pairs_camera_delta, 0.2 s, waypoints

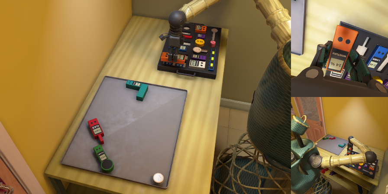R 158 -234 1565, 0 68 73, 22 -71 66, 52. Base. Camera 1899, 0 -68 -73

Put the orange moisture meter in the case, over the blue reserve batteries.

position x=+9 y=-5 z=+25 rotation rx=-0.1 ry=+0.4 rz=+0.5 grip=-6 | base forward=+0 left=+0 turn_left=+0.0
